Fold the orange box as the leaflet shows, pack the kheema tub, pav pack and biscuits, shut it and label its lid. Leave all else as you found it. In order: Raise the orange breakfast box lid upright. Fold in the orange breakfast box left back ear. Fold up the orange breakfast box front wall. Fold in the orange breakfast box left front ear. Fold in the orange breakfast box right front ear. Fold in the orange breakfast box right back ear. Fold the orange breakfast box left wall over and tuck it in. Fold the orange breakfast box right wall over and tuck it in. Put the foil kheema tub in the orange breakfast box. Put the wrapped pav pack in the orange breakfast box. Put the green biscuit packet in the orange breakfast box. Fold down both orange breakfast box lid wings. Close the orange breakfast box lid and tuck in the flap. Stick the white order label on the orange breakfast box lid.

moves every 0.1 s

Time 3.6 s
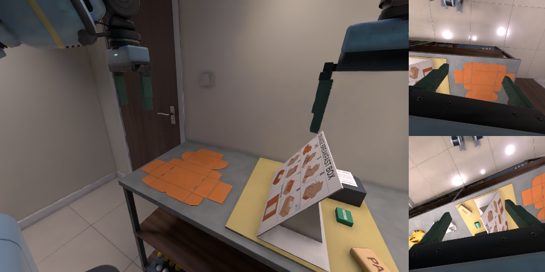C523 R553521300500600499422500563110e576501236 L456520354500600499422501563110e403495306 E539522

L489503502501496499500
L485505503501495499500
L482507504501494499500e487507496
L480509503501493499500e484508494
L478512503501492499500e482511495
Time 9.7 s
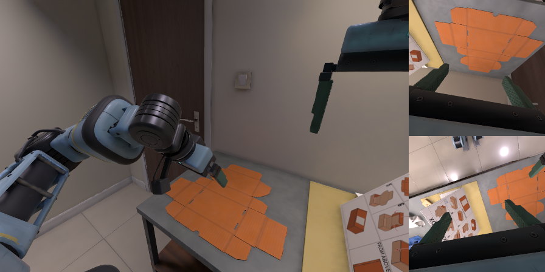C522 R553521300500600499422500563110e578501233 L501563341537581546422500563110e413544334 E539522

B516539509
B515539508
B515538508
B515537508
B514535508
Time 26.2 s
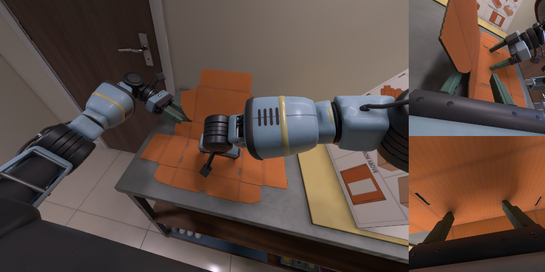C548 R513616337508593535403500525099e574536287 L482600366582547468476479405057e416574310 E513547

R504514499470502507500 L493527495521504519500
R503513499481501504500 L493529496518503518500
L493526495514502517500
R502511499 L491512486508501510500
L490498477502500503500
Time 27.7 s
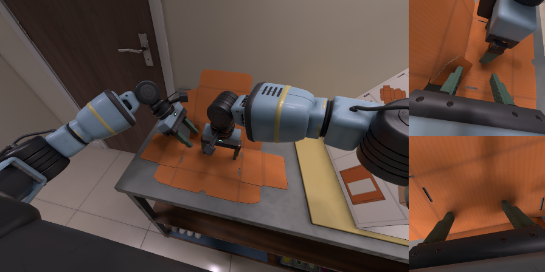C548 R513617337502600507403500525099e572542288 L490607347562577483474500403057e402577303 E513547

L465493504
L465494508
L466489504
L467485494499500500488
L476487478499501499500
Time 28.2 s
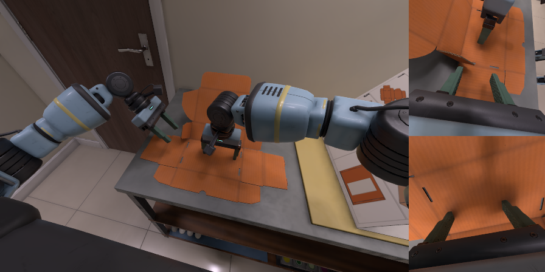C548 R513617337502600507403500525099e572542288 L472601347562577483474500403056e390573298 E513547

L488492464499501499473e471493479
L497497455498501498500e472494477
L502501450497502497483e475496476
L503503449497502497500e477496476
L504503450497502497485e479494478
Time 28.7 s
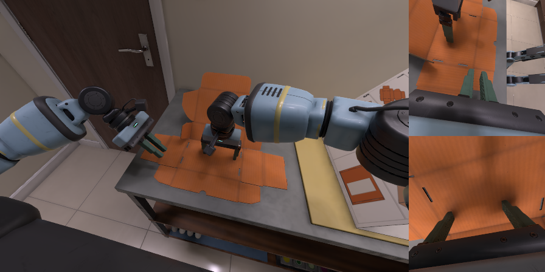C548 R513617337502600508403500525099e572542288 L469600323565573480472498404014e375571285 E513547

L505505454
L508508460498501498500
L513515473498501498500
L518521485
L521524492
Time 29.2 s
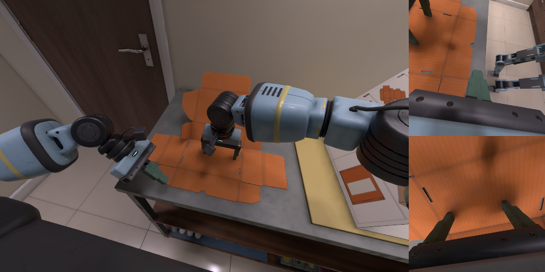C548 R513617337502600508403500525099e572542288 L475606304567571476470496405000e371572280 E513547

L520524495
L512516498
hold
hold
L500500501
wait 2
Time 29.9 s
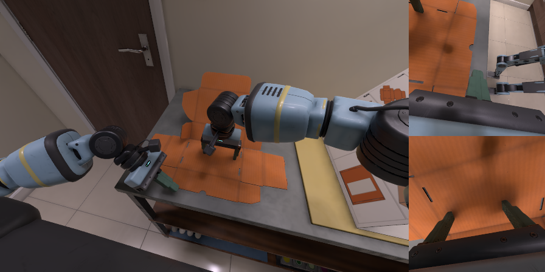C548 R513617337502600507403500525099e572542288 L480612302567571476470496405000e375577281 E513547

hold
hold
L500500501
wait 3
L502507499500499500500
L503514497500497500500
L503515498
L501512502
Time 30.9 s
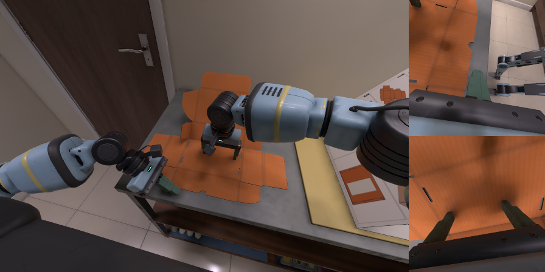C548 R513617337502600508403500525099e572542288 L481616301567571478473496404000e375578280 E513547

L502507507
L502505510
L503504511
L502502510
L502498507
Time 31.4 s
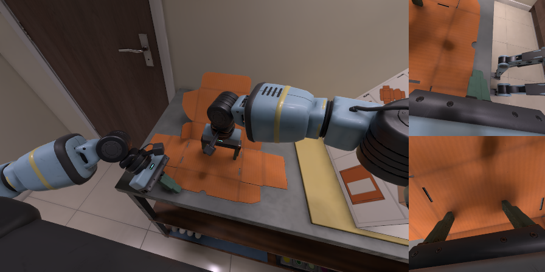C548 R513617337502600508403500525099e572542289 L482617303567570477472495404000e376579281 E513547

L501493505
L502484507
L503478509
R502511499499500500500 L504476513
L504477514
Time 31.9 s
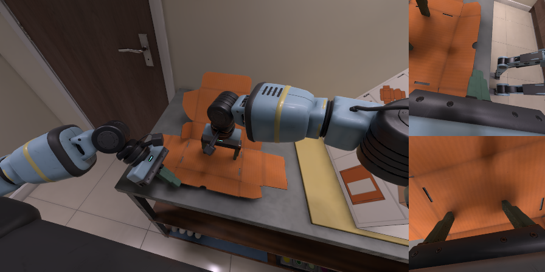C548 R513617337502600508403500526099e573542288 L482609306567571477472495404000e377577284 E513547

L502482503
L498489488501499500521
L497497490504496499500
L498504499507493498538
L500508504508491498500
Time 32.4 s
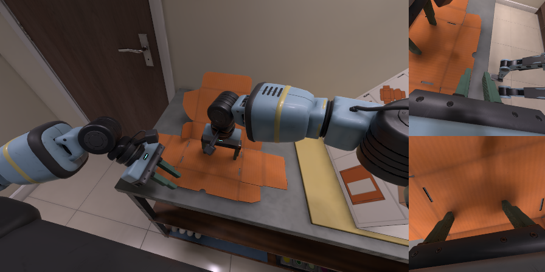C548 R513617337502600507403500526099e572542288 L482604304569571486478502402032e374574281 E513547

L501510506508491498522
L501518512508492498500
L502524517506494498500
L502518512503497499500
hold
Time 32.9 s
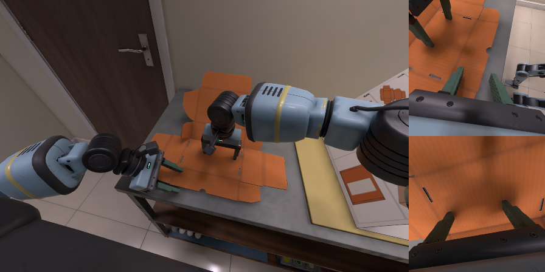C548 R513617337502600507403500526099e572542288 L482613309572569503491514401054e372577277 E513547

hold
L500500501
L500500501500500500483
L499500496497503500500
L499501491494507501473
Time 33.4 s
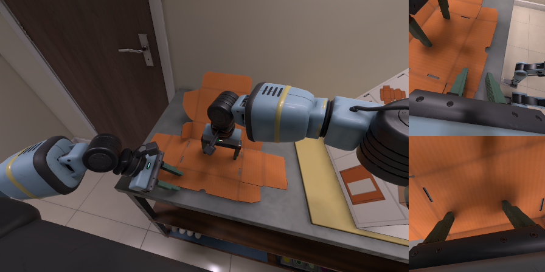C548 R513617337502600507403500526099e572542288 L482613308572570499488511401030e372576277 E513547

L499501489493508502500e503497506
L498501488492508502483
L498501488492508502500
L498502489493508502493
L499507495495505502500
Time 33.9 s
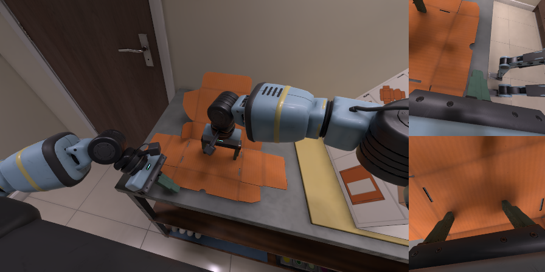C548 R513617337502600507403500526099e572542288 L481614302568571480473498404000e374576280 E513547

L500512500497503501500
L501511502
L501508503
L502504506
L502504509
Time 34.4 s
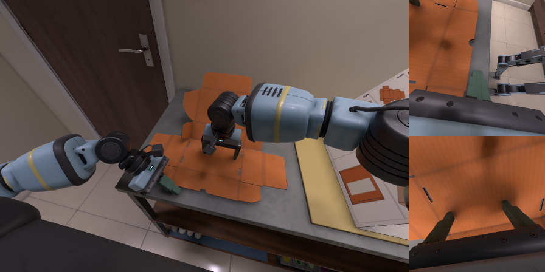C548 R513617338502600508403500526099e572542289 L481617303567570476471496404000e376579281 E513547

L502503510
L502501508
L502498506
L502494505
L503486508
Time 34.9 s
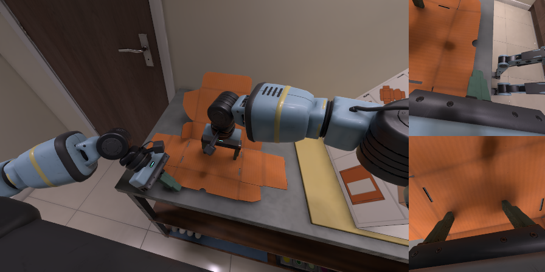C548 R513617338502600507403500526099e572542288 L482615304567571476471495404000e377579282 E513547

L503480511
L504478515
L504478514
L501481502
L498486488501499499521
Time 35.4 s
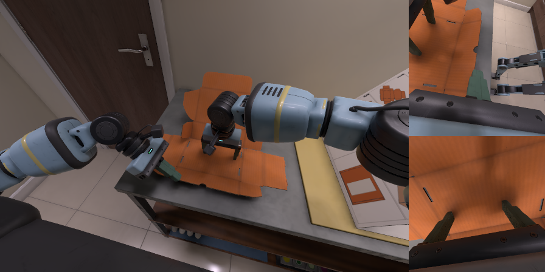C548 R513617337502600507403500526099e572542288 L482604306567571477471496404000e378576285 E513547

L497495489504495499500
L499504498507492498540
L500508504509491498500
L500510506509492498524
L501518512507493498500
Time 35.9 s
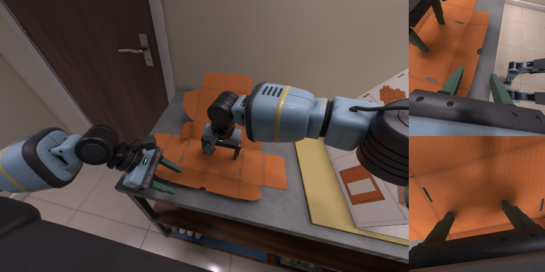C548 R513617337502600507403500526099e572542288 L482607306571570497485510402054e372573279 E513547

L503524517506494498500
L502517513503496499500
hold
hold
hold
L501508505501500500504
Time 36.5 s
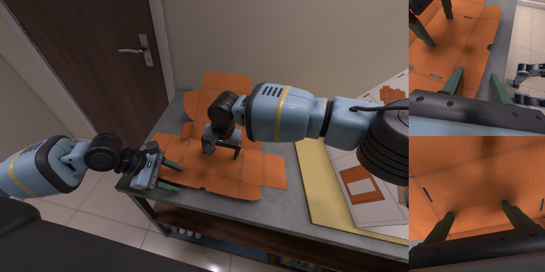C548 R513617337502600507403500526099e572542288 L482613310572570503490514401054e372576278 E513547

L502513509502499499500
L502510510
L503503512500500500497
L503496514
L504488512501499500494
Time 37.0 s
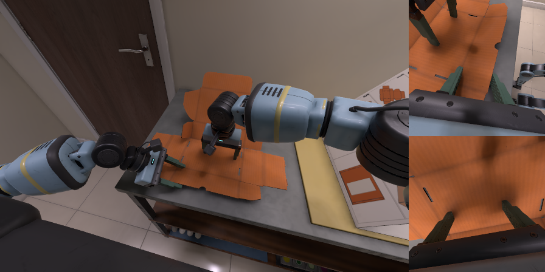C548 R513617338502600508403500526099e572542288 L483615314572569503490514402057e374578279 E513547

L503481511e503493509
L503482512
L503488508
hold
hold
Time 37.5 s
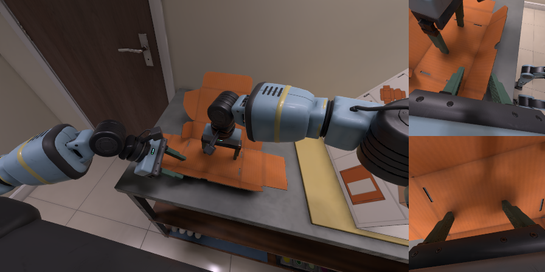C548 R513617337502600507403500526099e572542288 L484608318572569504491515402051e375576282 E513547

hold
L503493510498502501492
L506487518496504501481
L508488524
L508494526500500500500
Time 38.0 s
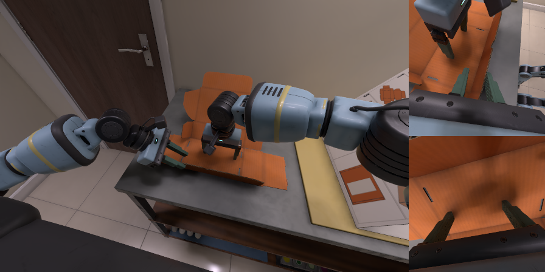C548 R513617337502600507403500526099e572542288 L486605324571570499487512402033e380577287 E513547

L507500526502498499500
L506506525502497499500
L506510522
L504511517501499500497
L500503501500501500500
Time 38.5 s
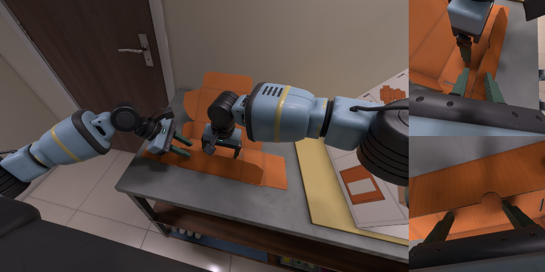C548 R513617337502600508403500526099e572542288 L489607334572569502489514402031e386580291 E513547

L496494485499502501500
L491494477498502501500
L486499476497502501500
L482504479497503501500
L480507483497504502500
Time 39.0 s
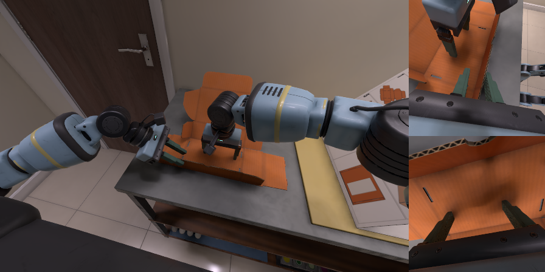C548 R513617337502600507403500526099e572542288 L483605324571570496485510402030e379577286 E513547

L477511492496505504500
L473514501495505506500
L473514507495505507500
L476512510496505506500
L488505518498503504500e506497509
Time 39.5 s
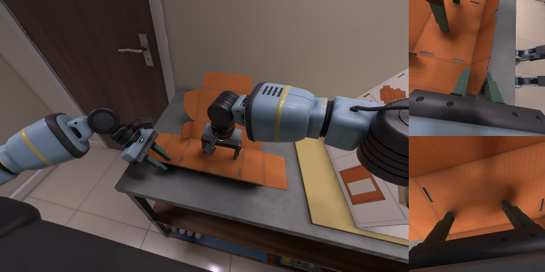C548 R513617337502600507403500526099e572542288 L470612324563576484475501403030e375574284 E513547

L500498525
L509494528
L514495527
L520495522
L526496514500499500497
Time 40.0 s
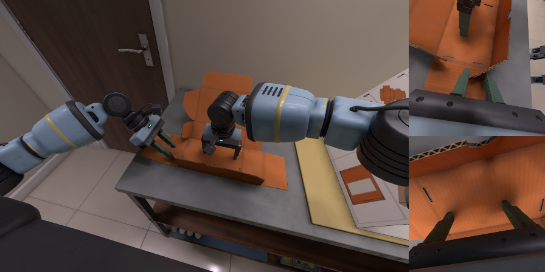C548 R513617337502600507403500526099e572542288 L474610337562577483474500403030e385576293 E513547

L528497503
L527497493
L524499484
L518501482
L499499496
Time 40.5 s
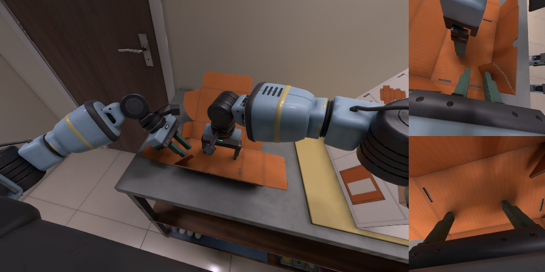C548 R513617337502600507403500526099e572542288 L487608332562577484475500403027e392578297 E513547

L481495513
L469495516
L467495511499501498518
L477488510497500491500
L491480511496500483531
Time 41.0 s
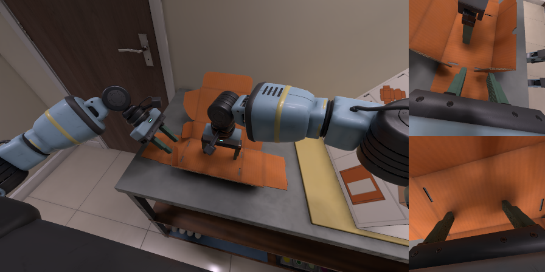C548 R513617337502600507403500526099e572542288 L474604338566573482475500403045e385576293 E513547

L504478513494500478500
L513481515493500477528e511512502
L521488516492500477500e520517506
L526495517491500478529e527521508
L528500517491500479500
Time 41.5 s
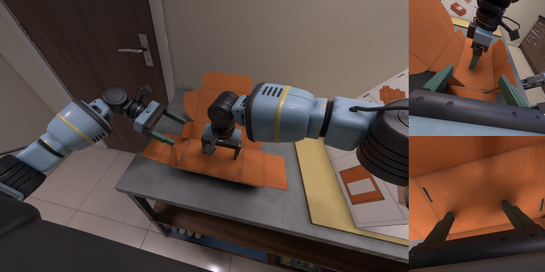C548 R513617338502600507403500526099e572542288 L482596346590536475474497403100e393583294 E513547

L527500517492499481500
L517501511495499488500
L506501504
hold
hold
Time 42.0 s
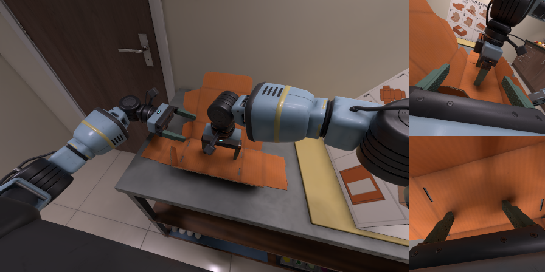C548 R513617338502600507403500526099e572542288 L489596350595517474474495403108e402589296 E513547

L499506497498500501500
L497511494497500501500
L497509491496500501500
L498504489496500501500
L498506483496501502500
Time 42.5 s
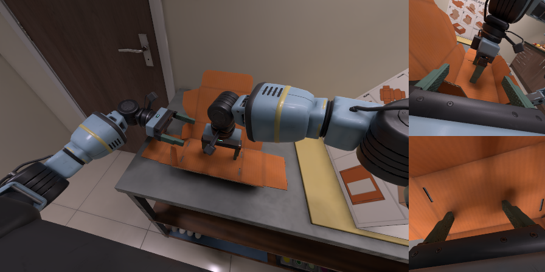C548 R513617338502600507403500526099e572542288 L488598346595517474475491404109e399591294 E513547

L497508477495501502500
L497510475493500502500
L498512477492500503500
L499512487497501502500
L501512496502501500500
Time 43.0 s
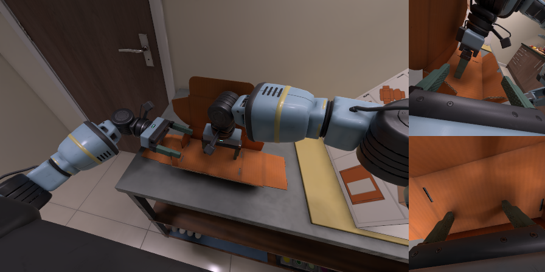C548 R514617338502600508403500526099e573542289 L487599336595517473475486404107e392592287 E513547

L501512500505501499500
L502512501504501500486
L504511504501500501500
L505511507500500501470
L506513508502500501500
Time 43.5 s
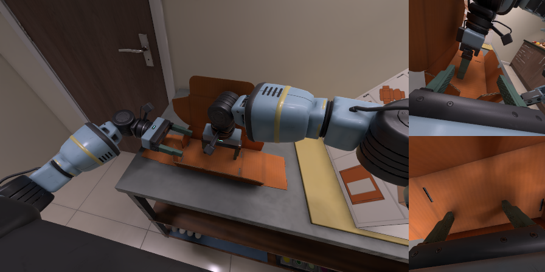C548 R513617338502600508403500526099e572542289 L487600337595517474475493404080e393593287 E513547

L507513507504500500481
L506513507505500500500
L505512506505500500500
L505512504503500500500
hold
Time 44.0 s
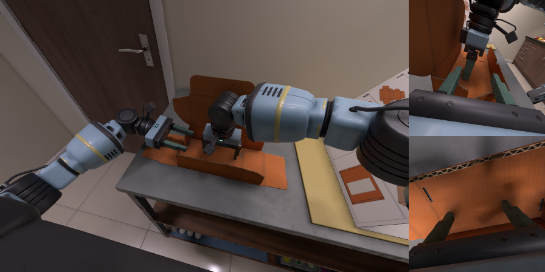C548 R514617338502600508403500526099e573542289 L489601340595517474474500404061e396594289 E513547

hold
hold
L503512503
hold
R502501496498500500480
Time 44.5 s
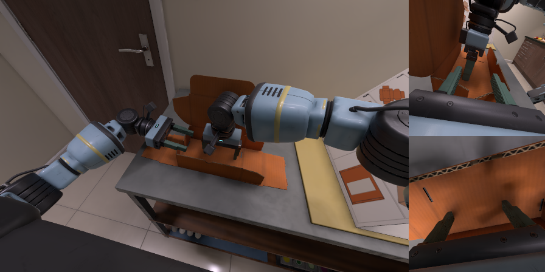C548 R514617338502600508403500526098e573542289 L489601340595516474473500404060e397594289 E513547

R504484492497499501500
R507468490497499501466
R508463489e515476495
R510468487499500500471e517475493
R513471486
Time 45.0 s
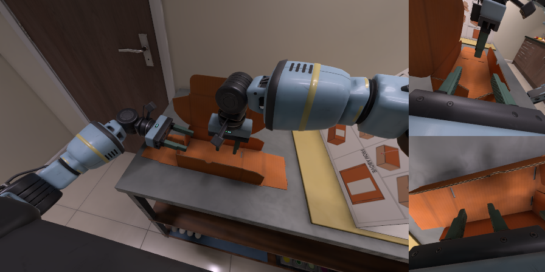C548 R518601330501600505403500525037e580533286 L489601340595516474473500404060e396594289 E513547

R517477482500500500476
R520484477
R524491472501500500487
R529498466501500499500
R530506464501500499491e535494480
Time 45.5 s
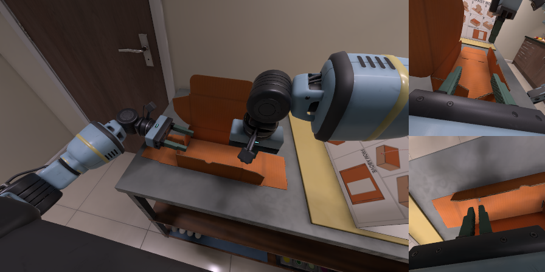C548 R531595314502600508403500525003e597526278 L489601340595516474473500404060e396594289 E513547

R527513466501500500500e532497480
R519523475
R508535486
R503533503
R503519521
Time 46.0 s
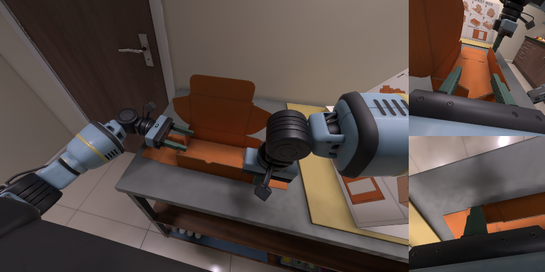C548 R538608307502600508403500525000e606530274 L489601340595516474473500404060e396594289 E513547

R502506531
R498501533e486500509
R490501531e480499512
R482500527e476502514
R475500519
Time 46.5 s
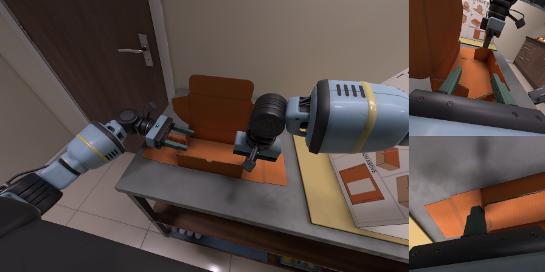C548 R533608321502600508403500525000e598532279 L489601340595516475474500403059e396594289 E513547

R469501512501500500500
R466502503
R469502492
R481490493504500499500
R498472503510500498500
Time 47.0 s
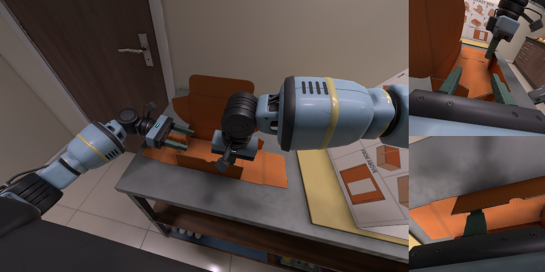C548 R519605321504599513403500525000e586532284 L489601340595516474474500403059e396594289 E513547

R515465513517500496500e510470490
R528472518522500494500e518472486
R536483520525500493500e521480485
R541490521527500492500e523487485
R543493521528500492500
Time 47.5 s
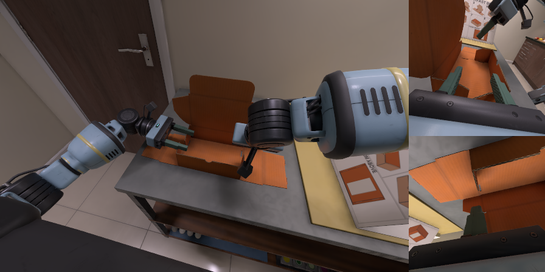C548 R537593331515582555403500525000e596520277 L489601340595516474474500403059e397594289 E513547

R542493521528500492500
R535501524522500494500
R523515530511500497500e506515501
R513525530e499518506
R506526523e495519508
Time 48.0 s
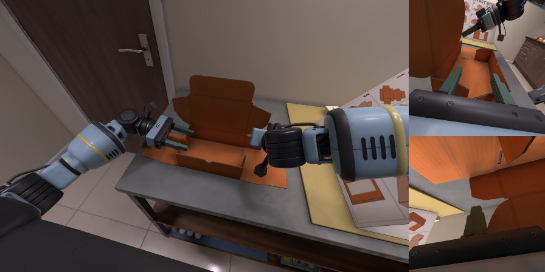C548 R551599344520564574403500526000e603526275 L489601340595516474474500403059e397594289 E513547

R499521507e495511506
R492511487
R483508477497499501500
R475512479493499502500
R469515487489499503500
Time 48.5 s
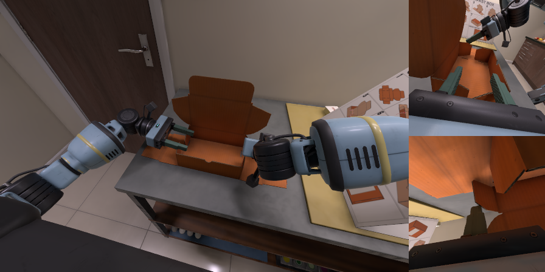C548 R544604337519568571403500525000e600529278 L489601340595516474474499403059e397594289 E513547

R467514495487500503500e476502513
R468508502487500504500e475500512
R469504508487500504500e478501510
R473503514489500503500e476503510
R476502521492499502500
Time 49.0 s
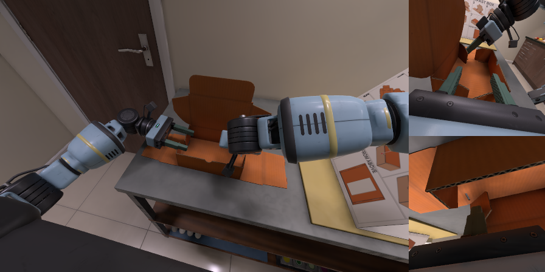C548 R528607340515583554403500526000e587531283 L489601340595516474474500403059e397594289 E513547

R483501519495499502500
hold
R500492499
R504477489
R506470482499500500510e513478491
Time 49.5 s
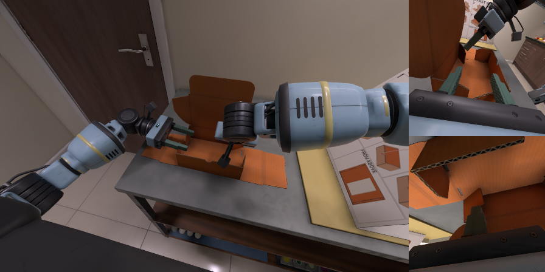C548 R525601340513585551403500525000e585529284 L489601340595516474474500403059e397594289 E513547

R508476477497500500509e514479490
R510487472494500501524e519486489
R513497467491500503500e521494489
R511503472492500502500
R505504487
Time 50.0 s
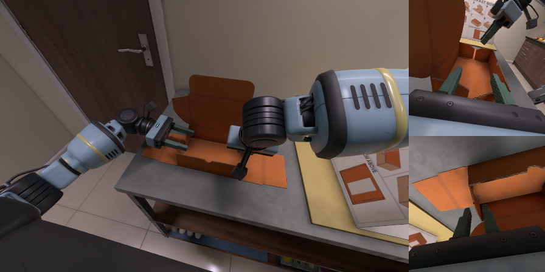C548 R531596325511590542403500525024e594522278 L489601340595516474474500403059e396594289 E513547

hold
R500501501499501500500
R500501501
hold
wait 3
R501502503
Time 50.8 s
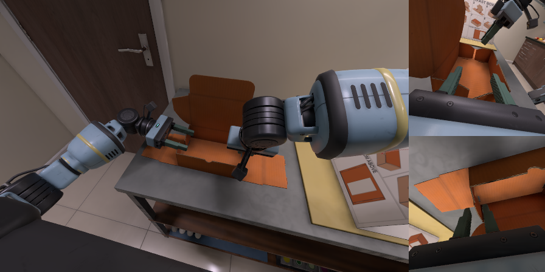C548 R531596325511590541403500526024e595522278 L489601340595516474474500403059e397594289 E513547

hold
hold
hold
R502504504500499500503
R504508507500499500504
